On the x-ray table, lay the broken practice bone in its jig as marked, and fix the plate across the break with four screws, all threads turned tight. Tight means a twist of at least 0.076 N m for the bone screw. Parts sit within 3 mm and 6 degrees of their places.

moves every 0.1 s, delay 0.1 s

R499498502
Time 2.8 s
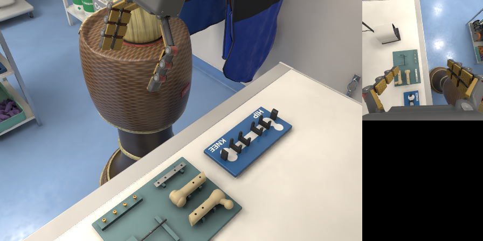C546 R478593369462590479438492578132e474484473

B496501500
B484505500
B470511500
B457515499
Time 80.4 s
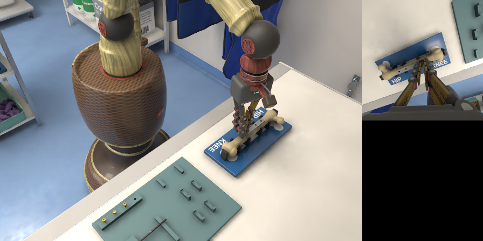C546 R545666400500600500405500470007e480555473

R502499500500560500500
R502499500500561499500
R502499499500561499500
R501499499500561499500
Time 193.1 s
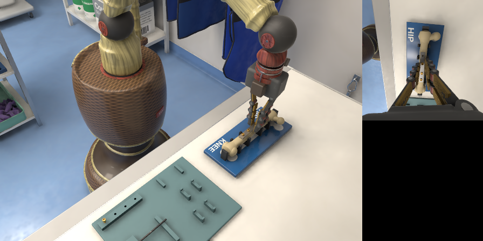C546 R555666407499600500581501442014e485558475

R502498500500440500500
R502498501500439500500
R502498502500439500500
R502498502500439500500
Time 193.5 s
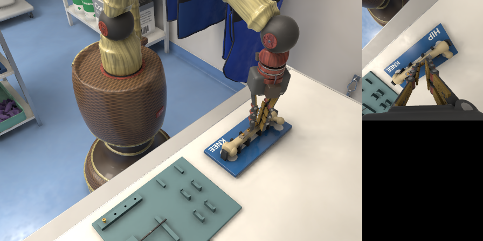C546 R556666407499600500594501535014e486558475

R502498502500439500500
R502499503500439500500
R501499504500439500500
R500498504500439500500
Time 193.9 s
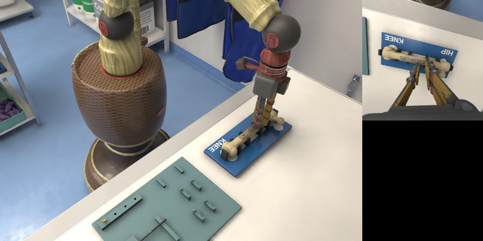C546 R557666408499600500531500595014e486558475

R499498504500439500500
R499498504500439500500
R498498504500439500500
R497498504500440500500
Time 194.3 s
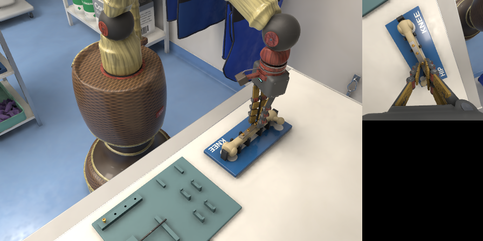C546 R557666409499600500446499584014e486558476

R497499503500440500500
R497499502500439500500
R496498501500439500500
R495498501500439500500
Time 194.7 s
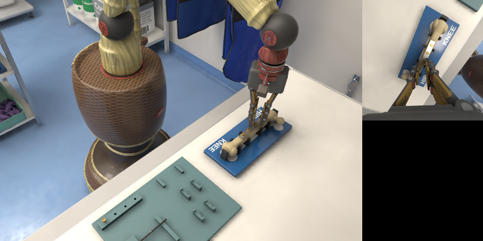C546 R556666410499600501402499522014e485557477

R496498500500439500500
R497498500500452500500
R498498500500476500500
hold
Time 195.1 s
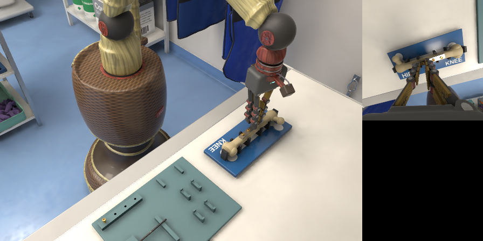C546 R555666410499600501414499448014e484557477

hold
R499498501500500499486
hold
hold
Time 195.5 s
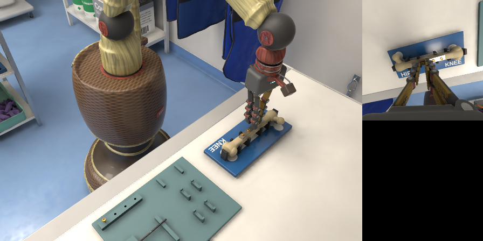C546 R555666410500600501415500448014e484557477

hold
hold
hold
hold
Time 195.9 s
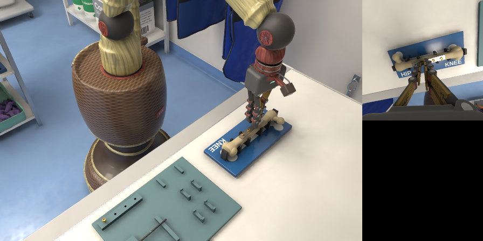C546 R555666410500600501415500448007e484557477

hold
R499499501500504500500
R501499501500525500500
R502499502500547500500
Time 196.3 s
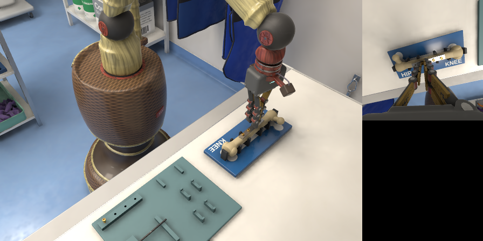C546 R555666410500600501408500461006e484557477

R502499501500558500500
R502499501500561500500
R502499500500561500500
R502499499500561500500
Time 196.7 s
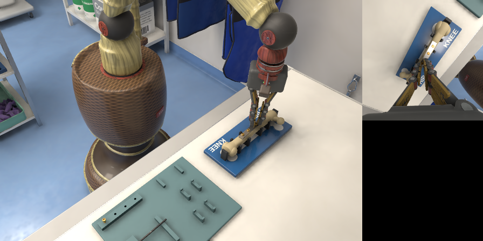C546 R556666410499600500411499545006e485557477

R502499498500561500500
R501499498500561500500
R500499498500561499500
R500499497500561499500
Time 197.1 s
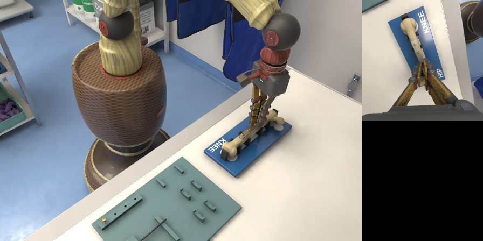C546 R557666409499600500479500598006e486558476

R499499497500561500500
R498499498500561500500
R498499498500561499500
R497499499500561499500
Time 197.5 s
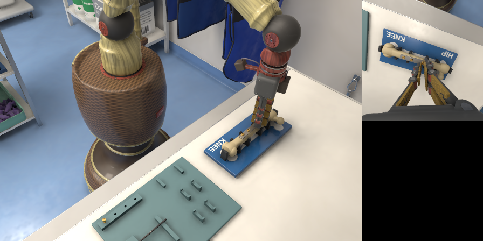C546 R557666407499600500553500585006e486558475

R497499499500561500500
R496499500500561500500
R496499500500561500500
R496499501500561500500
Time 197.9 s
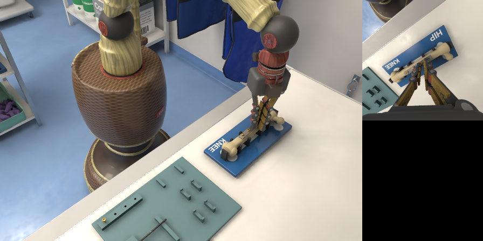C546 R556666407499600500600501500006e485558475

R496499502500561500500
R497499502500557499510
R498499502500536500508
R499498501500514500500
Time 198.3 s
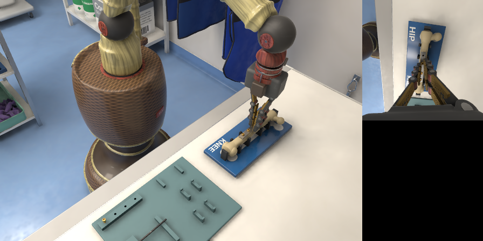C546 R554666407499600501574501432007e485558475

hold
hold
R499498501
R499498501500495500500
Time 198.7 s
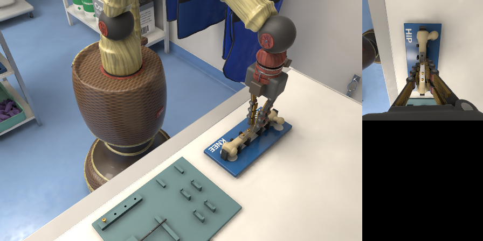C546 R555666407499600501572501431014e485558475

R500498500500476500500
R502498499500455500500
R502498500499444500500
R502498501499442500500
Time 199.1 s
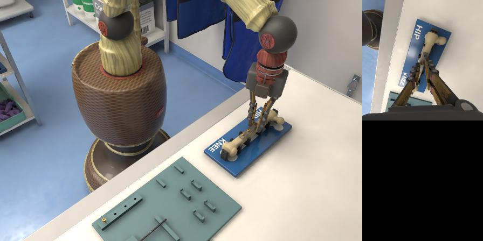C546 R555666407499600500598501478014e485558475

R502498501500442500500
R503498501500442500500
R503499502500442500500
R502498503500442500500
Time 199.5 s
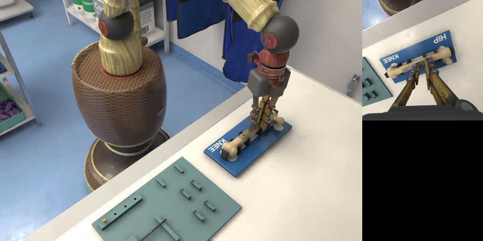C546 R557666407499600500581500559014e486558475

R501498504500442500500
R501498504500442500500
R500498504499442500500
R499499503499442500500
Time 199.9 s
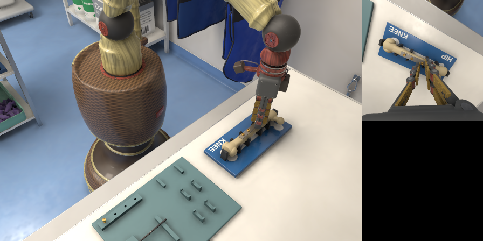C546 R557666408499600500510500600014e486558476

R498498504500442500500
R498499504500442500500
R498499503500442500500
R497499503500442500500
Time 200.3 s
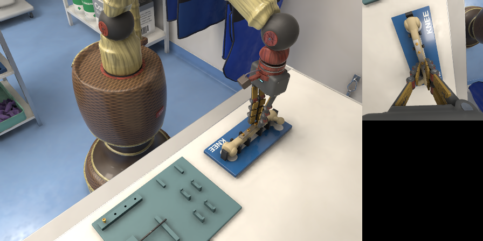C546 R557666409500600500432499573014e485558476

R496498502500442500500
R496498502499442500500
R496498501499441500500
R496498501500445500500
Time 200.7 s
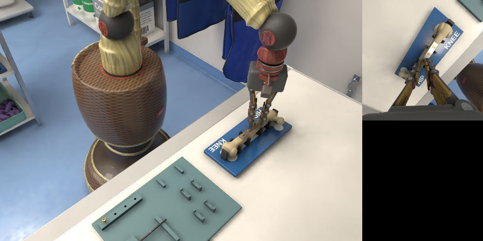C546 R556666410500600500400500496014e484557477

R497498500500466500500
R498499500500487500500
R499499501
hold
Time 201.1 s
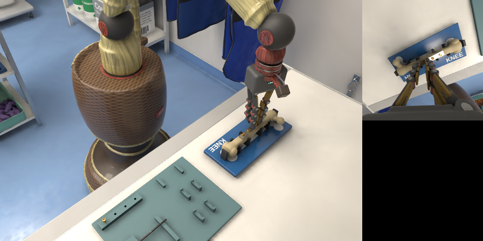C546 R555666410500600500406500466014e484557477

R500498501500501500486
hold
R499498501500500500500
hold
hold
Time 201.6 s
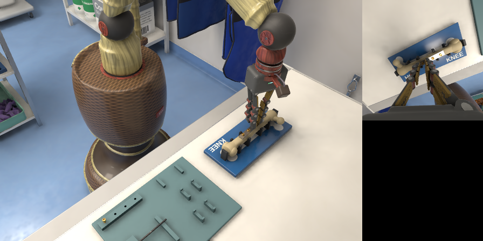C546 R555666410499600501406500466012e484557477

hold
hold
hold
R500499500500504500500
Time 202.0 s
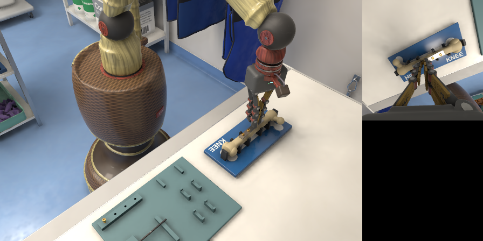C546 R555666410499600501406500466007e484557477

R501499501500522500500
R501499501500542500500
R502499501500552500500
R502499500500554500500
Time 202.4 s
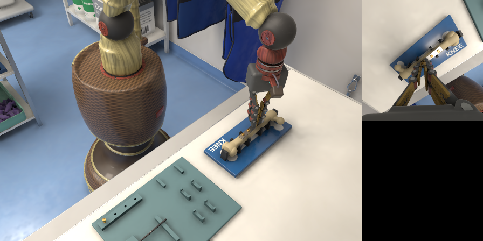C546 R556666410499600500400499507006e485557477

R502499499500554500500
R502499499500554500500
R501499498500554500500
R501499498500554499500
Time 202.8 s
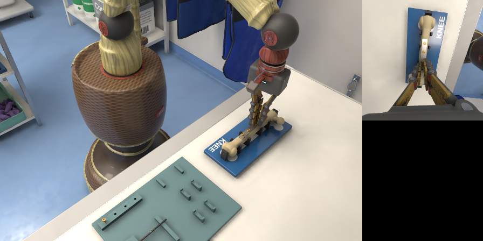C546 R557666409499600500434499575006e486558476

R500499498500555499500
R499499498500555500500
R499499498500554500500
R499499498500554500500
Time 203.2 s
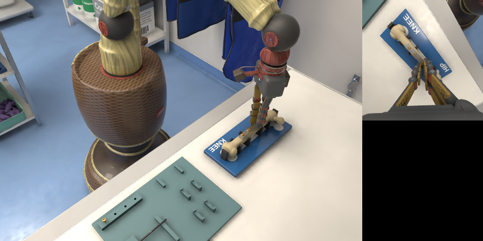C546 R557666408499600500508500600006e486558476

R498499498500554500500
R497499499500553500500
R497499499500544500500
R498499500500533500500
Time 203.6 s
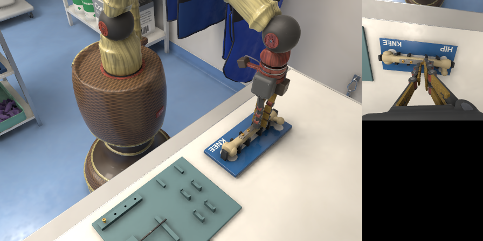C546 R557666407499600500575500566006e486558475

R498499500500528500500
R498499501500527500500
R498499501500527500500
R498499501500526500500
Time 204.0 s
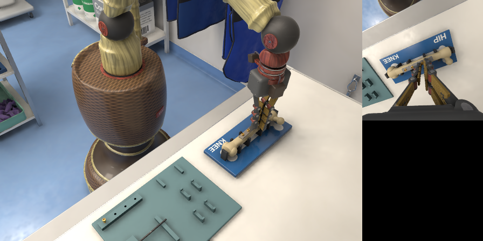C546 R556666407499600500595501530006e486558475

R498499501500517500500
Re503497497
hold
hold
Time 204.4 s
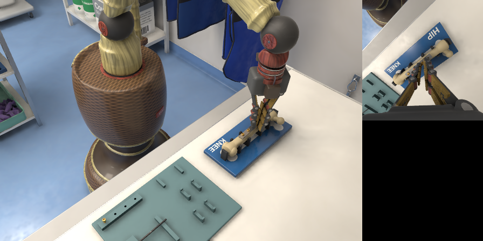C546 R556666407499600500599501511006e486558475

R499499502500500500510
R499499502500500500507
hold
hold
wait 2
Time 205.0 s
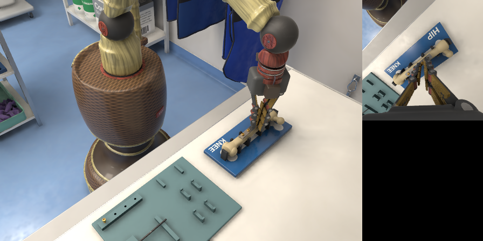C546 R556667407499600500599501511011e486558475

hold
R500498500
hold
hold
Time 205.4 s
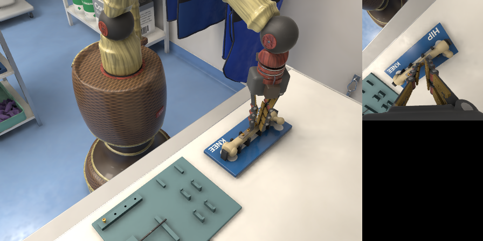C546 R556667407499600500599501511014e486558475

hold
R499496501
R498493500500500499504
R494488497498498498500
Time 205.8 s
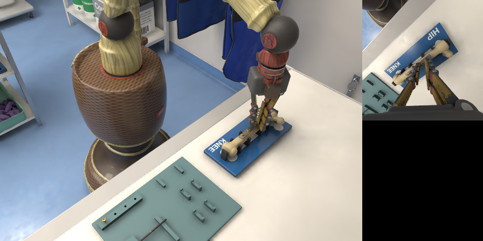C546 R556666407499600500599501511014e485557475

R487484492495494497500
R476482484491488494500
R465483475487483492500
R455486468483479493500
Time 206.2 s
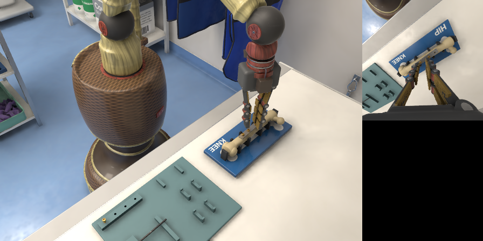C546 R547659400508599489596495527018e475551481

R450489464481477495500
R448492462482477499500
R448495462483477503500
R448497463486477508500
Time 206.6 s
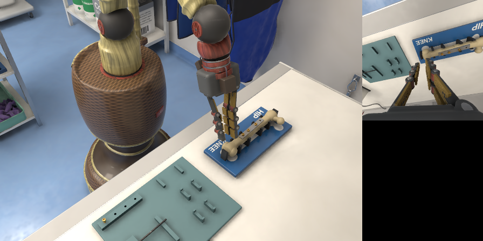C546 R525656384519593470581502558018e461547486

R447498463489477511500
R446498462491477513500
R445499463493477514500
R446500464495477515500
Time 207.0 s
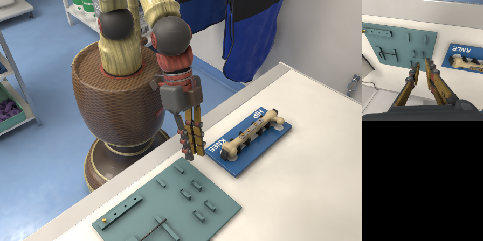C546 R503656369516592464555522580018e456548482

R447502463497477515500
R447504463501476515500
R447506464507475515500
R447508465512475514500
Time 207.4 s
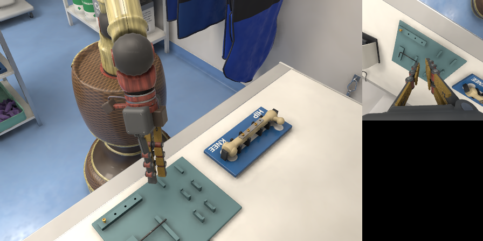C546 R483658355510594468523529593018e454550473

R449512467515475513500
R456515472516478510500
R464517478514482507500
R476514486510488504500
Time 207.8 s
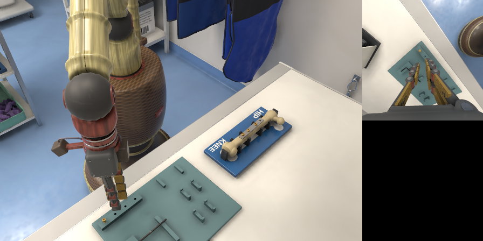C546 R462665340502600495484505599018e450565445

R487510493506493502500
R495504498
R498501501500499500500
hold
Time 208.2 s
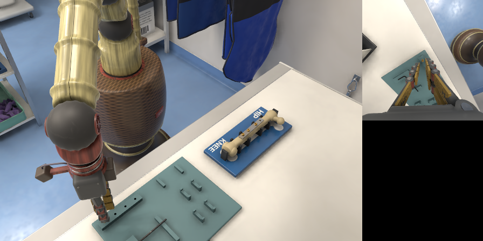C546 R458668338501600501477500597018e449570440

R500498501
hold
hold
hold
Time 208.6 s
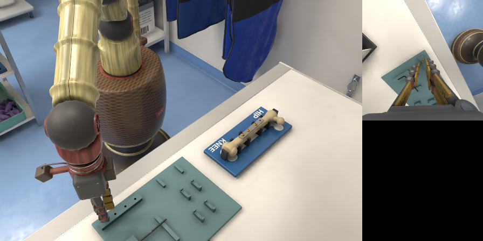C546 R458668338501600500477500597018e449570440

R501498501
hold
hold
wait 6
R499500502
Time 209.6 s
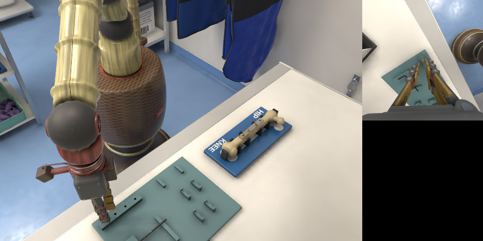C546 R459668338501600500477500597018e449570440

R499502502
R499505501
R500507501500500501500
R500509501
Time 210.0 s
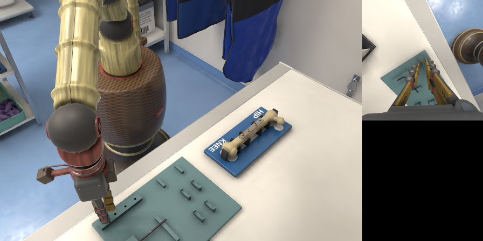C546 R458670338501600500477500597018e449571439

R500508502
R499506502
R499504501
R500502501
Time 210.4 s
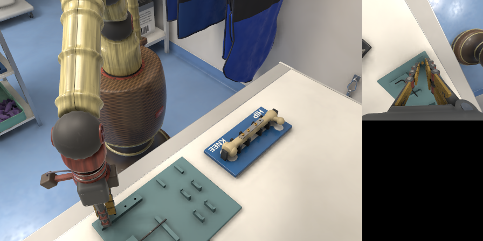C546 R458674338500600501477499597018e449572438

R500501501
hold
hold
R499498501499500500482
hold
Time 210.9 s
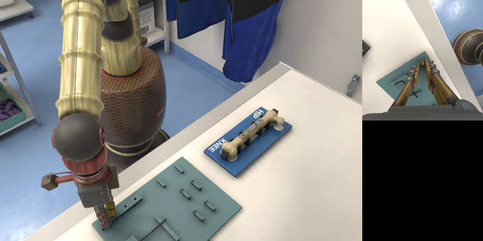C546 R459675338500600500477499597018e449572438

R500498502500500500500
hold
hold
hold
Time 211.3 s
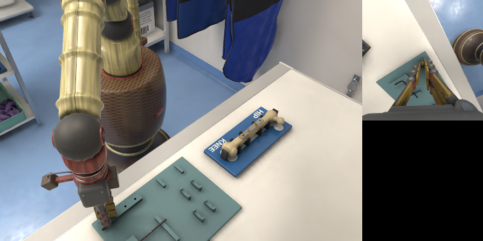C546 R459675338500600500477500597008e450572438

hold
hold
hold
hold
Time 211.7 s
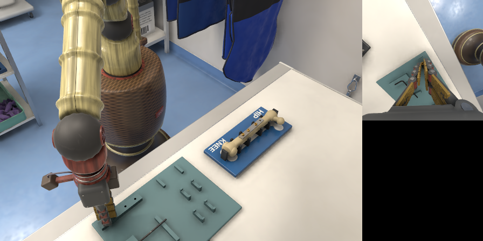C546 R459675338500600500477500597007e450572438

hold
hold
R499498502
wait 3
R499495501
R500492502
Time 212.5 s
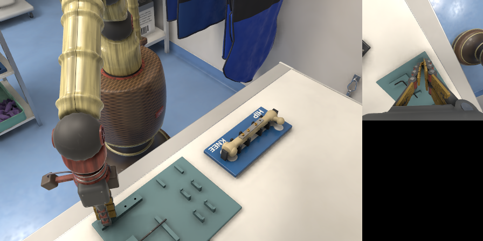C546 R458675338500600500477500597007e449572438

R501485503499499500500
R505479505497499500500
R513473511494497499500
R522471518491495499500
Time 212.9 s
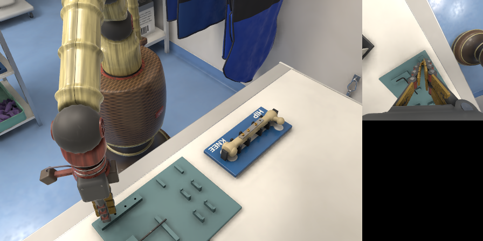C546 R460669339500600497476503597007e450567444

R532471525486492498500
R541475531484490498500
R546480535483488497500
R549483536484487497500
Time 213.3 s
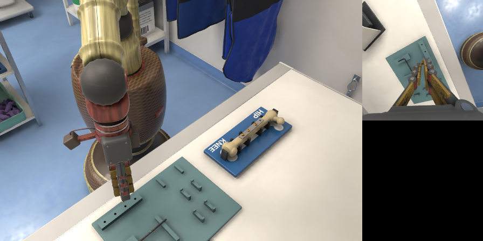C546 R475658350504597477465523591007e453553467

R549487538488486497500
R550489538492486498500
R551492538497486499500
R551493539499485500500
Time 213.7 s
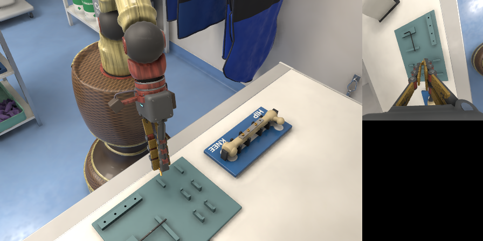C546 R496653365512592462449538577007e455547483

R551495540501485501500
R551495540501485501500
R552496540502485501500
R551498540503484502500
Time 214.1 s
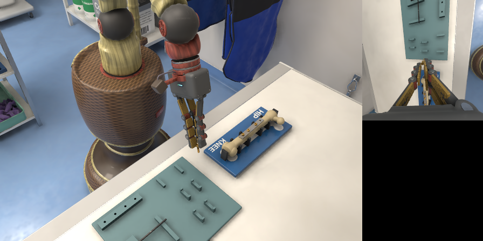C546 R518652382518592465433537564007e458546490

R551500540506484505500
R551501539509484507500
R551503539512485510500
R549506539514485512500
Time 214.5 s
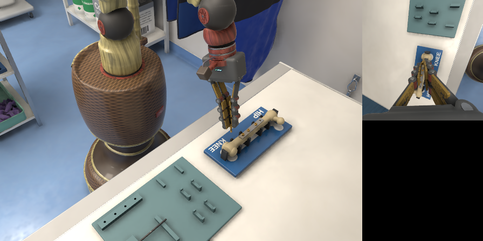C546 R540652398517596478417526550007e467547488

R545509536514487513500
R538511531513489511500
R526512522509492508500
R514511513506495505500
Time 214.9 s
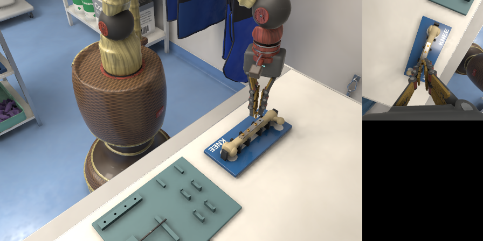C546 R558657412501600497407502537007e483554480

R505507506503497502500
R501504501
R499501500
hold
